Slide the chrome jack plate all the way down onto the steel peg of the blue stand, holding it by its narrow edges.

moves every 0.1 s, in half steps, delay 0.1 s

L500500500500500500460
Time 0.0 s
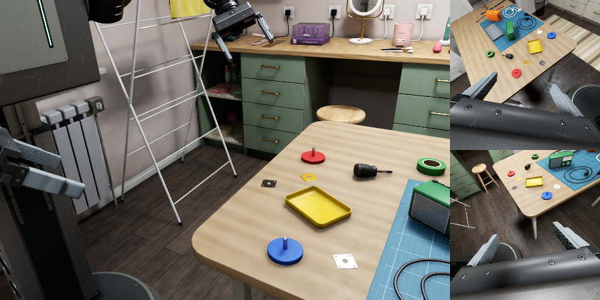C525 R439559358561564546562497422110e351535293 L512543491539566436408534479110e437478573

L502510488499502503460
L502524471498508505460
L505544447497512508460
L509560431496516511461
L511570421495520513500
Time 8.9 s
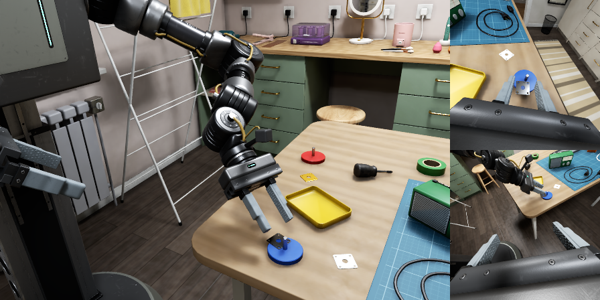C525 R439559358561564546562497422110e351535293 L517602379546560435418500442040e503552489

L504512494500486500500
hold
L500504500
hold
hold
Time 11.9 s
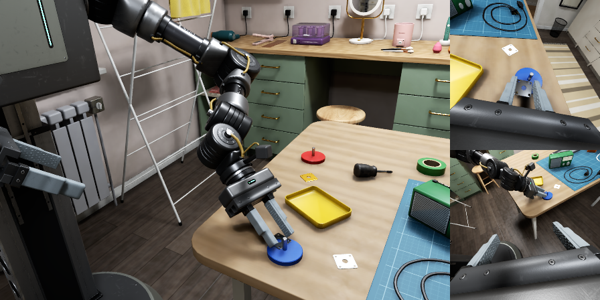C525 R439559358561564546562497422110e351535293 L519608378551560439423500436033e501555486

L499472503
L497472503
L497472503
L502476495
L505482487
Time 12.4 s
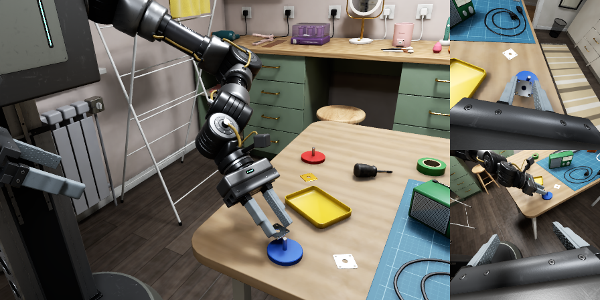C525 R439559358561564546562497422110e351535293 L518602378551560439423500436033e503553487

L509492481
L511498480
L508500483
L505500487
hold
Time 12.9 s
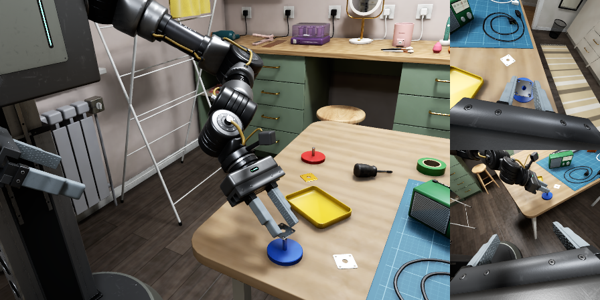C525 R439559358561564546562497422110e351535293 L520599374551560439423500436033e503552483

hold
hold
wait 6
L501502497
L501506493
L500506491
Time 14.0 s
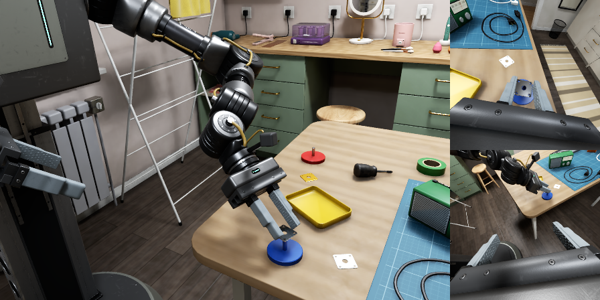C525 R439559358561564546562497422110e351535293 L521600373551560439423500436033e503553482

L499506494
L499506498
L500508500
L501508502
L500510500
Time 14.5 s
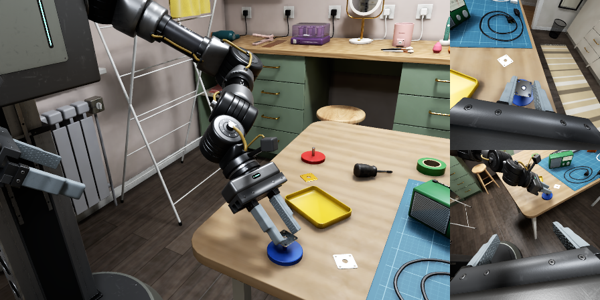C525 R439559358561564546562497422110e351535293 L521602372551560439423500436033e503553481

L498512501
L498512501
L500512500
L500512500
L500512500
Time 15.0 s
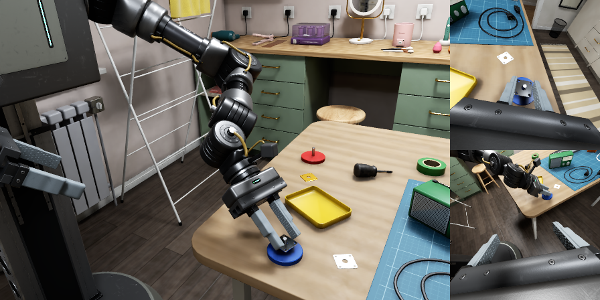C525 R439559358561564546562497422110e351535293 L521605372551560439423500436033e502554481

L500510500
L500510500
L500510500
L500510500
L500510500
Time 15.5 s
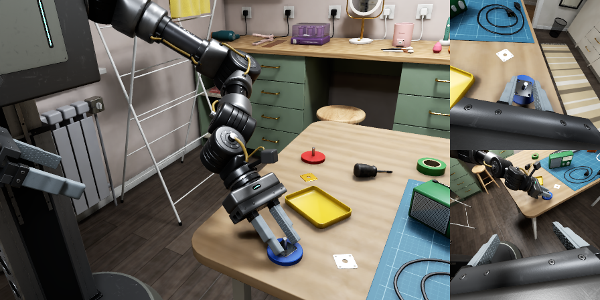C525 R439559358561564546562497422110e351535293 L521608372551560439423500436033e501555481

L499510503
L500500500500500500500
hold
L500500500
hold
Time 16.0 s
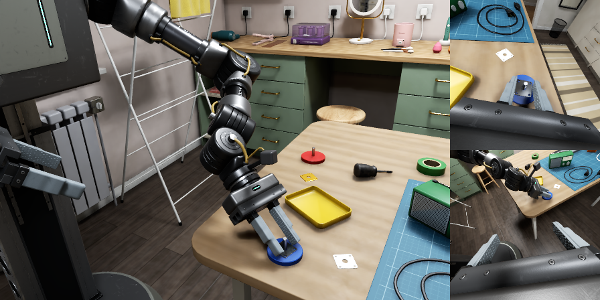C525 R439559358561564546562497422110e351535293 L521608372551560439423500436033e501555481

hold
hold
L501500502500500500521
hold
hold
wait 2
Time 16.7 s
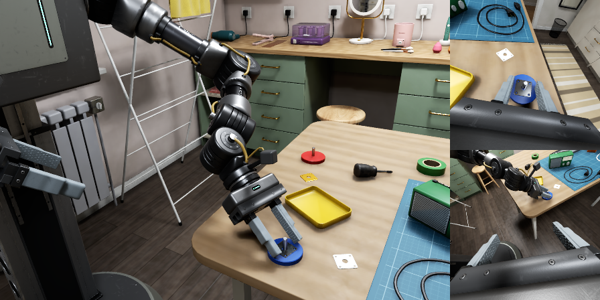C525 R439559358561564546562497422110e351535293 L521608372551560439423500436051e501555481

hold
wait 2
L495480504
L491456510
L484430518
L478418525
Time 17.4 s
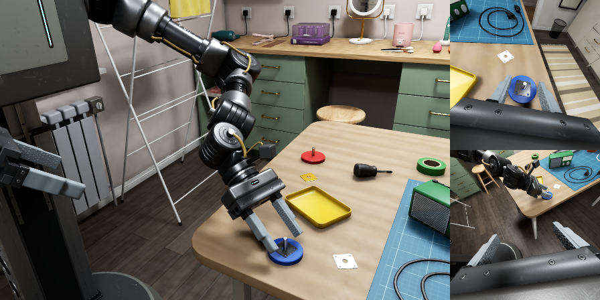C525 R439559358561564546562498422110e351535293 L519602374551560439423500436054e503553483

L477418527
L477428527
L482444523
L486460517
L491478508
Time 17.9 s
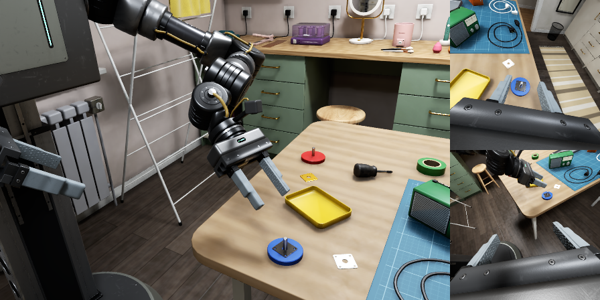C525 R439559358561564546562497422110e351535293 L514584380551560438423500436054e505548486

hold
L500500500
hold
hold
hold
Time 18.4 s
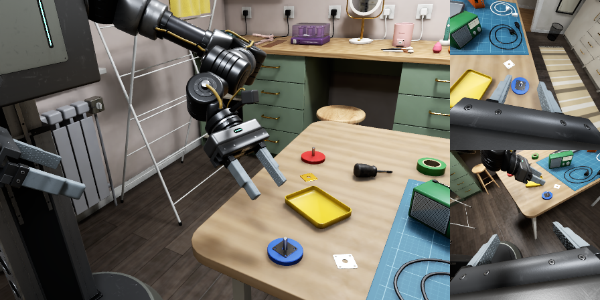C525 R439559358561564546562497422110e351535293 L513583381551560439423500436054e506548485

hold
hold
hold
hold
hold
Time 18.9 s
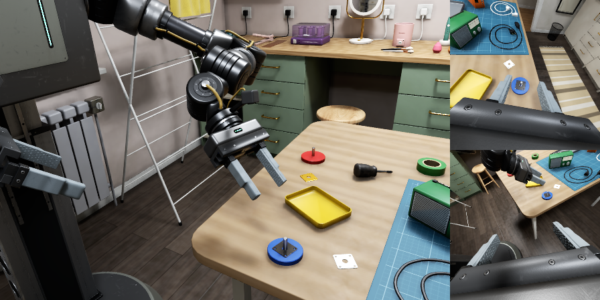C525 R439559358561564546562497422110e351535293 L513583381551560439423500436054e506548485

hold
hold
hold
hold
hold
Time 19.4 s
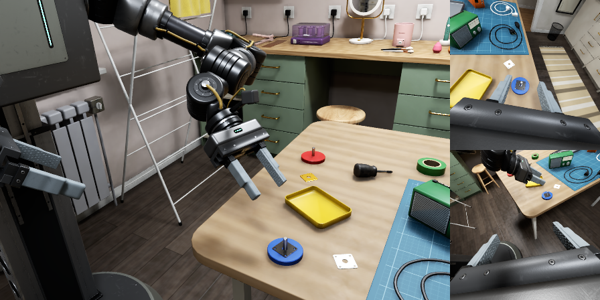C525 R439559358561564546562497422110e351535293 L513583381551560439423500436054e506548485

done
